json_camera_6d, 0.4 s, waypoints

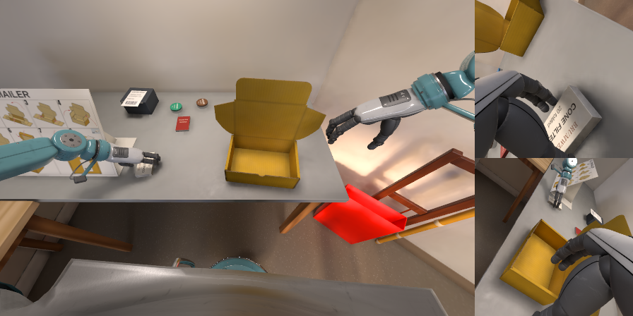R 282 -40 415, 0 57 82, -97 -20 14, 79, tips 15 0 124, 21 94 126, 4 94 125. L -354 21 638, -4 26 96, -99 11 -8, 80, tips 15 1 124, 22 -94 125, 4 -94 125. Base. Head 4 55. Camera 555, 0 -57 -82
{"right": {"position": [0.282, -0.040, 0.415], "rotation": [-0.243, 0.795, -0.556, -0.970, -0.201, 0.136], "gripper": 0.079, "thumb": [0.015, 0.000, 0.124], "index": [0.021, 0.094, 0.126], "middle": [0.004, 0.094, 0.125]}, "left": {"position": [-0.354, 0.021, 0.638], "rotation": [0.130, 0.958, -0.255, -0.991, 0.114, -0.076], "gripper": 0.080, "thumb": [0.015, 0.001, 0.124], "index": [0.022, -0.094, 0.125], "middle": [0.004, -0.094, 0.125]}, "base": [0.000, 0.000, 0.000], "head": [0.069, 0.961]}

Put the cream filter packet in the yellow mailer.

{"right": {"position": [0.282, -0.040, 0.415], "rotation": [-0.243, 0.795, -0.556, -0.970, -0.201, 0.136], "gripper": 0.079, "thumb": [0.015, 0.000, 0.124], "index": [0.021, 0.094, 0.126], "middle": [0.004, 0.094, 0.125]}, "left": {"position": [-0.354, 0.023, 0.641], "rotation": [0.129, 0.959, -0.254, -0.991, 0.113, -0.077], "gripper": 0.068, "thumb": [0.015, -0.007, 0.124], "index": [0.021, -0.085, 0.125], "middle": [0.004, -0.085, 0.125]}, "base": [0.000, 0.000, 0.000], "head": [0.069, 0.961]}
